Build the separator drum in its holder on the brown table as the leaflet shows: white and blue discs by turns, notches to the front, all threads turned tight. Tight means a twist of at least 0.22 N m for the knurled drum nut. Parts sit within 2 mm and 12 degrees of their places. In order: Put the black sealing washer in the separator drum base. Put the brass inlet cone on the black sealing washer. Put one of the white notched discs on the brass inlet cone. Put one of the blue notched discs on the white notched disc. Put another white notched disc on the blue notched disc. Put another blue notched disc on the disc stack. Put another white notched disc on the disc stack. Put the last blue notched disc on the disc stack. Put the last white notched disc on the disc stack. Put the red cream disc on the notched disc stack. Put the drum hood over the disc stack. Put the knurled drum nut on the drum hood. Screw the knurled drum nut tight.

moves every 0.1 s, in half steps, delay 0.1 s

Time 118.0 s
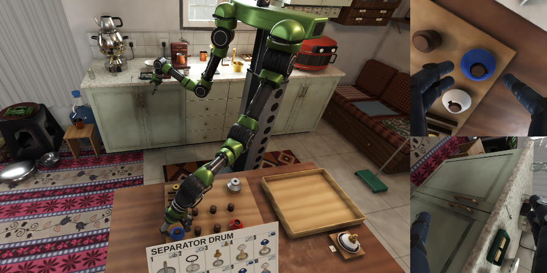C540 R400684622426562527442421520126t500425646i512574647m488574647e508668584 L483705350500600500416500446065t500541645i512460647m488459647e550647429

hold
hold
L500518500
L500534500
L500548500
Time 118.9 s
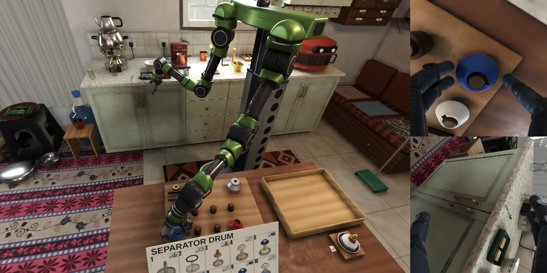C540 R400685622426562527442421520126t500425646i512574647m488574647e508668584 L483713350500600500416500446065t500541645i512460647m488459647e549645428

hold
hold
L502502499500496500500t500491500i500508500m500508500
Lt500498500i500502500m500502500
L502502499500496500500t500494500i500504500m500504500
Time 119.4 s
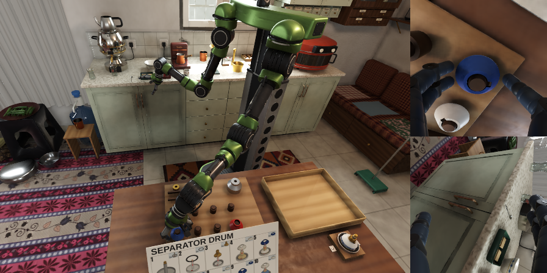C540 R400685622426562527442421520126t500425646i512574647m488574647e508668584 L483714350500600500416500445059t500538645i512462647m488462647e549645428

L501500502t500495500i500505500m500505500
Lt500495500
Lt500501500i500501500m500505500
Lt500497500i500502500m500502500
L503498500t500493499i500504499m500504499
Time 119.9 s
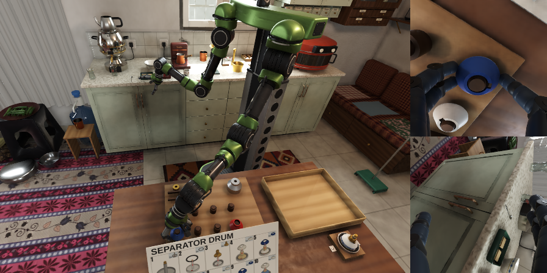C540 R400685622426562527442421520126t500425646i512574647m488574647e508668584 L483714350500600500417500444054t500536645i512465647m488466647e549645428

L503478500t500489498i500506499m500505499
L504452502498498501500m500506499
L511416504498496501500i500508499m500507499
L526392507500492500500m500508499
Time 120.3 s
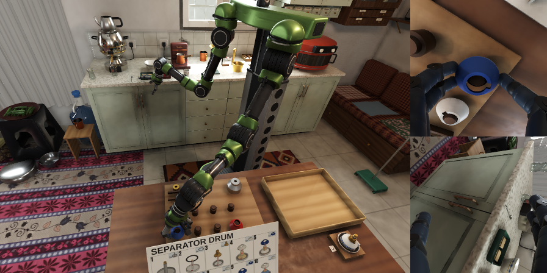C540 R400685622426562527442421520126t500425646i512574647m488574647e508668584 L484708350500600500417500444052t500534645i512465647m488465647e551647429

L564394516500484500500
L605416526502478499500
L640450534502472499500
L658474538502470499500
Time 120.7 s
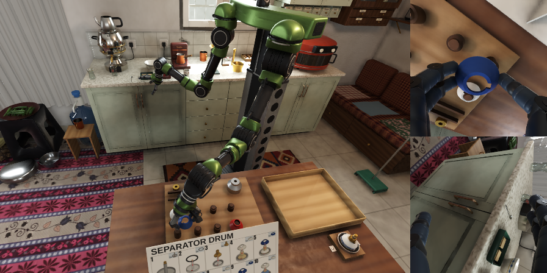C540 R400685622426562527442421520126t500425646i512574647m488574647e508668584 L494694353500600499423499437052t500534645i512465647m488465647e555652433

L665492537502468499500
L667500536502466499500
L667504533502466499500
L667506530502466499500
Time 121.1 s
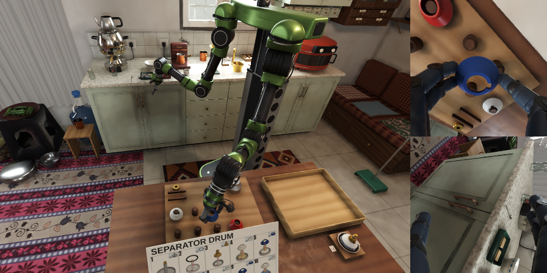C540 R400684622426562527442421520126t500425646i512574647m488574647e508668584 L520691359499600499435499424052t500534645i512465647m488465647e569662444

L668506525502464499500
L667504520502464499500
L669504513502462499500
L668504509502464499500
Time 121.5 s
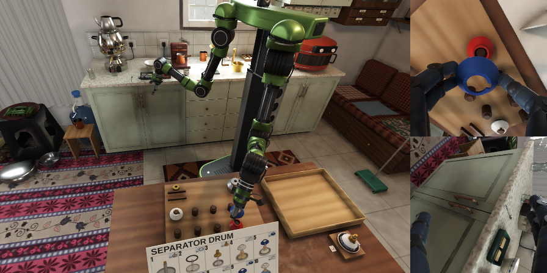C540 R400684622426562527442421520126t500425646i512574647m488574647e508668584 L551691363499600500454499411052t500534645i512465647m488465647e582668456

L669504503502462499500
L670504498500464497500
L670504492499462498500
L670504485499464498500
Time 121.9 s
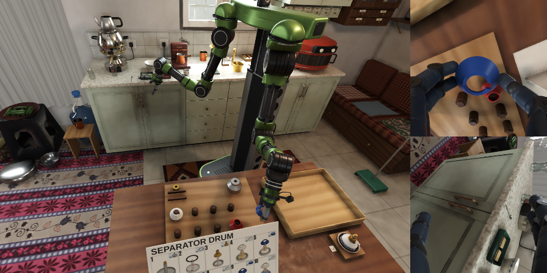C540 R400685622426562527442421520126t500425646i512574647m488574647e508668584 L575692364499600500471500404052t500534645i512465647m488465647e586669460

L667504479500464500500
L667504475502464499500
L666502467500464497500
L665504463500464497500
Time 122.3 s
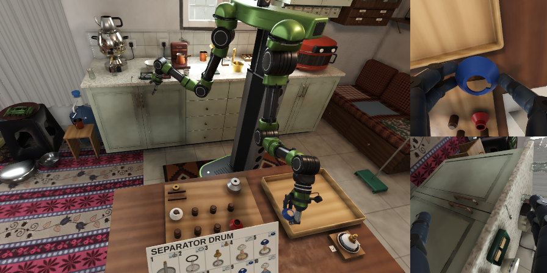C540 R400684622426562527442421520126t500425646i512574647m488574647e508668584 L602692361499600500492500400052t500534645i512465647m488465647e591669458

L664502459499466498500
L663502457499468498500
L662502453499470498500
L658502451499470498500
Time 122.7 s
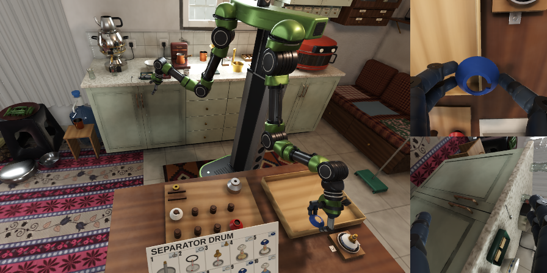C540 R400684622426562527442421520126t500425646i512574647m488574647e508668584 L629692354499600500511500401052t500534645i512465647m488465647e599666450

L652502450500472500500
L642502453499476498500
L617500460499484498500
L589500470
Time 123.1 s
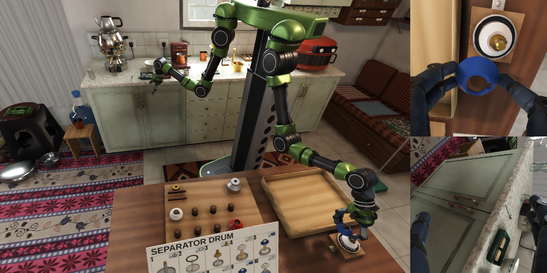C540 R400684621426562527442421520126t500425646i512574647m488574647e508668584 L654692346499600500526500404052t500534645i512465647m488465647e610659438

L553500483
hold
hold
hold
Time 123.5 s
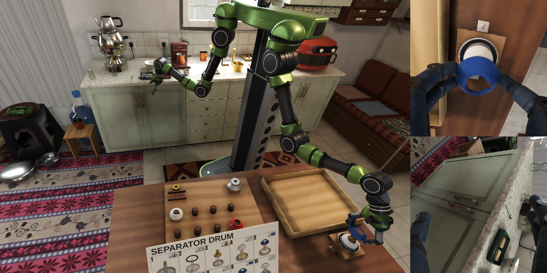C540 R400684621426562527442421520126t500425646i512574647m488574647e508668584 L663692343499600500528500404052t500534645i512465647m488465647e616655433

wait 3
L500502503
hold
hold
L501518502
L501538502
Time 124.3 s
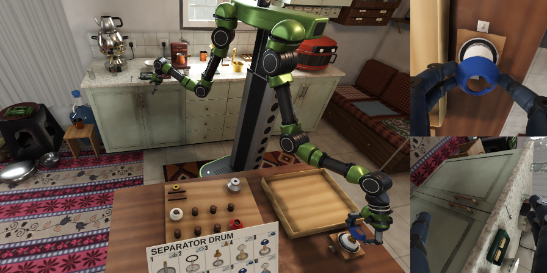C540 R400684621426562527442421520126t500425646i512574647m488574647e508668584 L663693343500600499528500404052t500534645i512465647m488465647e616655434

L501558502
L501562502502500499500
L501556502
L501544502
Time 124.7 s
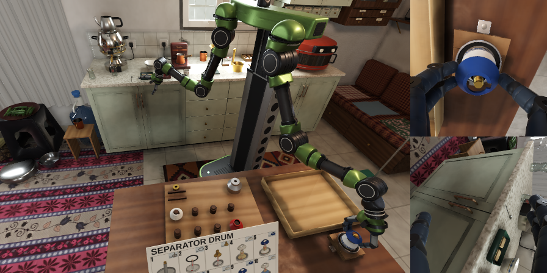C540 R400684621426562527442421520126t500425646i512574647m488574647e508668584 L663702343500600500528500404052t500534645i512465647m488465647e615656434

L501534502
L500530503
hold
L501512502
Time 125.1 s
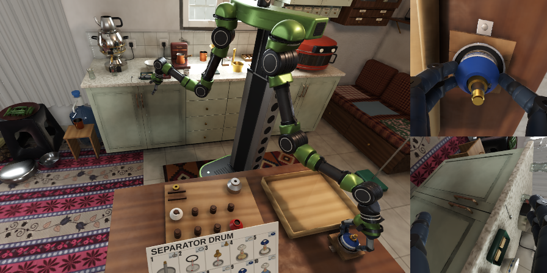C540 R400684621426562527442421520126t500425646i512574647m488574647e508668584 L663707343500600500528500404052t500534645i512465647m488465647e615656435

L501504502
hold
hold
L501500502t500496499i500504499m500504499
L501498502t500499500i500500501m500500501
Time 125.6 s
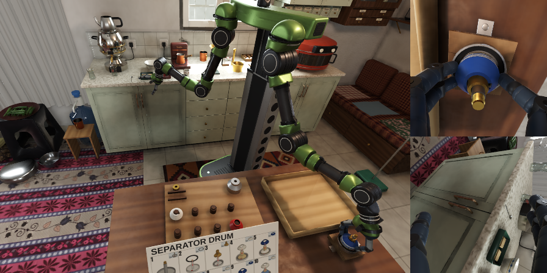C540 R400684621426562527442421520126t500425646i512574647m488574647e508668584 L663708343500600500528500404052t500534645i512465647m488465647e615656435

L501496502t500501500i500498500m500498500
L501492502t500503500i500497500m500497500
L501472502t500504500i500496500m500496500
L497448502498504501500t500506500i500495500m500495500
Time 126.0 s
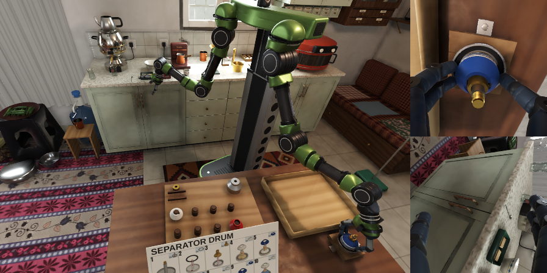C540 R400684621426562527442421520126t500425646i512574647m488574647e508668584 L663706343500600500528500404057t500537645i512463647m488463647e615656435

L481420505498522501500i500497500m500497500
L456408509500546500500
L418426516500576500500
L384456521501598502500
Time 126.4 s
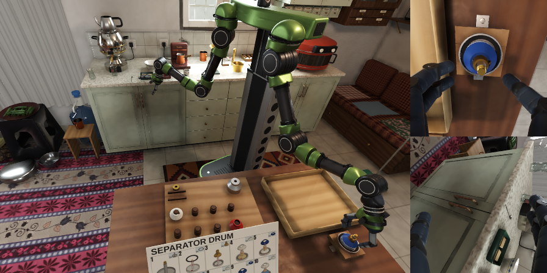C540 R401684621426562527442421520126t500425646i512574647m488574647e508668584 L657693344501600500508500400065t500542645i512460647m488460647e614656435

L363486524501612502500
L358498524501618502500
L362504526497620500500
L366504525490618497500
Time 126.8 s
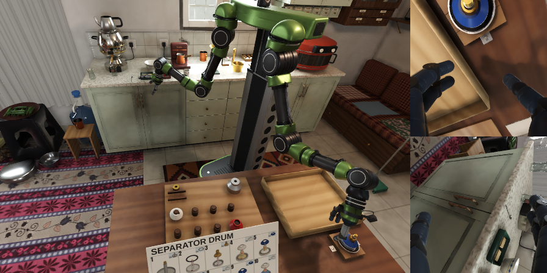C540 R400684621426562527442421520126t500425646i512574647m488574647e508668584 L634691348501600500447500415065t500542645i512460647m488460647e608659438

L372506525481616492500
L378506526472612487500
L380506526465610482500
L383504527461610480500
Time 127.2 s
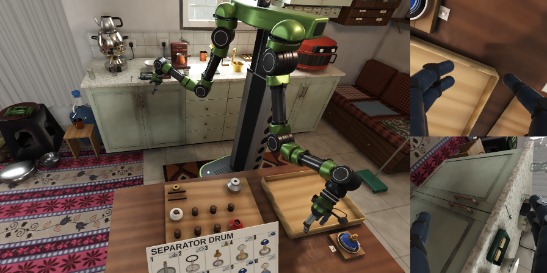C540 R400684621426562527442421520126t500425646i512574647m488574647e508668584 L614691351504599484406499465065t500542645i512460647m488460647e601663444

L385506525460608476500
L389506525460606473500
L391506523459604468500
L393506524460602466500
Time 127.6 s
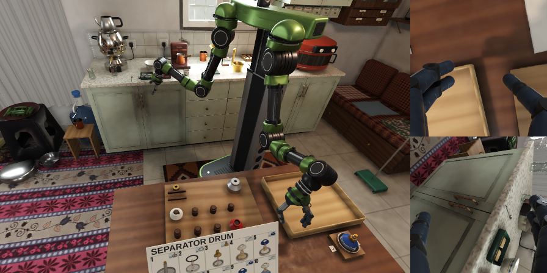C540 R400684622426562527442421520126t500425646i512574647m488574647e508668584 L597692354503593462402510517065t500542645i512460647m488460647e596667450

L393506524459600461500
L393506524459596458500
L393504524461594454500
L395504522463594453500
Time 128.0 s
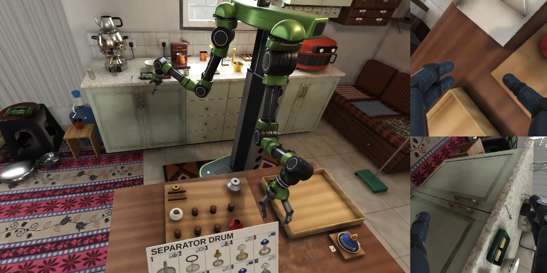C540 R400684622426562527442421520126t500425646i512574647m488574647e508668584 L579692357496581442431540560065t500542645i512460647m488460647e590669459

L394504521466592451500
L394506521470590450500
L394504518476588447500
L395504520480586447500
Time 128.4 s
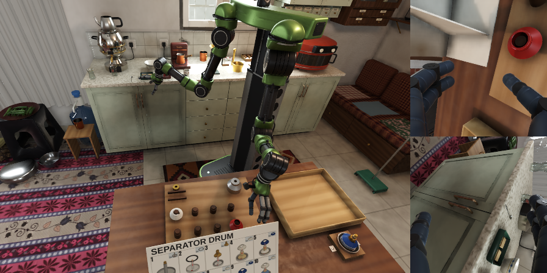C540 R400685622426562527442421520126t500425646i512574647m488574647e508668584 L561692360485572432483566573065t500542645i512460647m488460647e587670464

L394504518482586445500
L393504519482584445500
L390502519485586443500
L390502519489588442500
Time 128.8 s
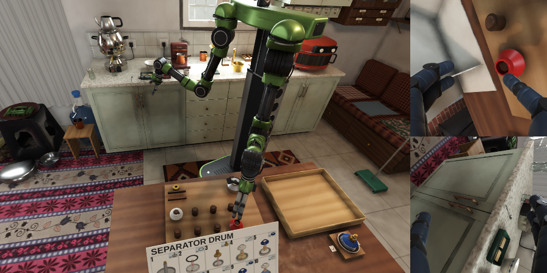C540 R400685622426562527442421520126t500425646i512574647m488574647e508668584 L543693362474571435539569561065t500542645i512460647m488460647e583670464

L387502519494590441500
L384502518498590440500
L381502518501592440500
L378500518505594439500
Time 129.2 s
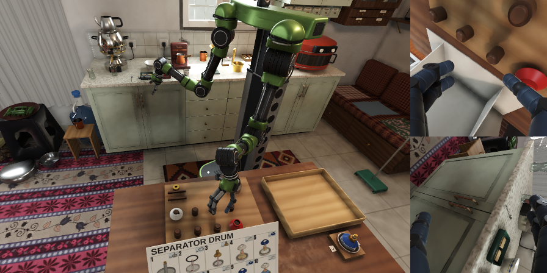C540 R400685622426562527442421520126t500425646i512574647m488574647e508668584 L521693366470581449587546521065t500542645i512460647m488460647e572667457

L378500518513596439500
L376502517518598439500
L373506517524598443500
L371512518524598447500
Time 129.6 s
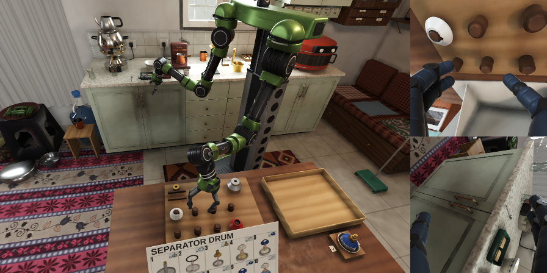C540 R400685622426562527442421520126t500425646i512574647m488574647e508668584 L503694368476592469596517478065t500542645i512460647m488460647e561662450

L380526516525594454500
L393540516524586460500
L422554511522560470500
L452558507519534479500
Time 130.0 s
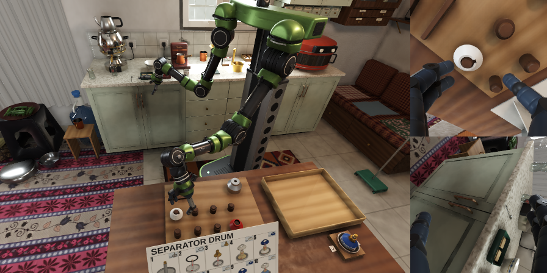C540 R400685622426562527442421520126t500425646i512574647m488574647e508668584 L482699372495600494571500430065t500542645i512460647m488460647e540649441

L480546503513512490500
L494526502506502495500
hold
hold
